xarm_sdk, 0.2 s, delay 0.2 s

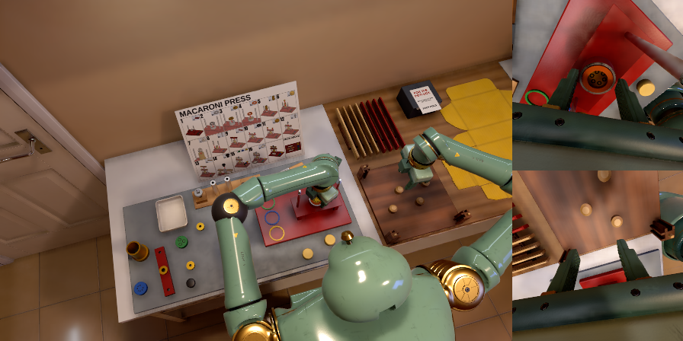R 425 -328 184, 0 0 -100, -99 11 0, 52. L 461 -55 117, 0 0 -100, -92 -40 0, 52. Base. Camera 75 193 1240, 43 -6 -90, -26 -96 -5
right.set_servo_cartesian([424.9, -328.2, 183.8, 179.8, 0.0, -96.5])
right.set_gripper_position(404)
left.set_servo_cartesian([461.3, -54.8, 116.9, -179.9, 0.0, -66.7])
left.set_gripper_position(402)
base.move(0.0, 0.0, 0.0)

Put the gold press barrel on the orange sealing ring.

right.set_servo_cartesian([424.7, -328.0, 183.9, 179.8, 0.0, -96.5])
left.set_servo_cartesian([461.3, -53.3, 122.5, -179.9, 0.0, -66.7])
left.set_gripper_position(401)
base.move(0.1, -0.1, 0.0)
